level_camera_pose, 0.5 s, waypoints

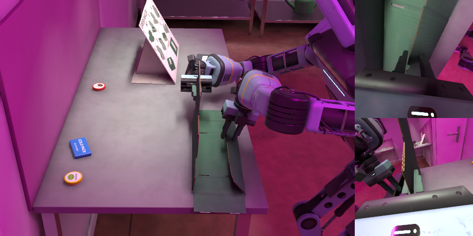R 78 733 1280, -1 -1 -100, -100 -1 1, 3. L 186 834 1193, -29 96 0, 96 29 1, 30. Base. Camera 888, 1 54 84, 100 -2 0
R520683570499499400400499501003 L547709548471596500596529501030 B500500500

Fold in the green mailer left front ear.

R520686570499500400400501501000 L559707521470595500595530501046
